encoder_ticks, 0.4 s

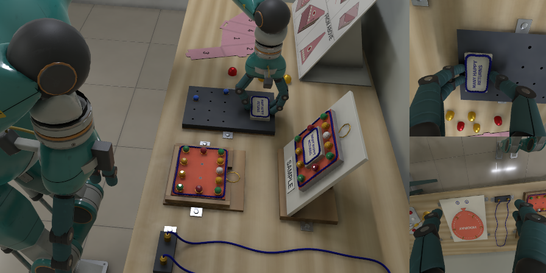R joints -44 107 100 107 114 -111 -57, 358 -415 264, 0 0 -100, 0 100 0, 126, tips 0 -75 146, 12 74 147, -12 74 147. L joints 103 55 -70 88 -92 89 -119, 565 147 33, 1 0 -100, -100 -7 -1, 42, tips 0 29 145, 12 -30 147, -12 -30 146. Torso joints 384. Base. Camera 544 -755 744, -9 73 -68, 99 15 3
1546,3268,3182,3264,3350,785,1402,126,0,-75,146,12,74,147,-12,74,147,3222,2669,1246,3053,1005,3055,690,42,0,29,145,12,-30,147,-12,-30,146,384,0,0,2048

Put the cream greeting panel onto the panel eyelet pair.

1546,3268,3183,3265,3350,784,1402,126,0,-75,146,12,74,147,-12,74,147,3226,2671,1248,3056,1007,3059,692,27,0,24,144,12,-25,146,-12,-25,146,384,0,0,2048
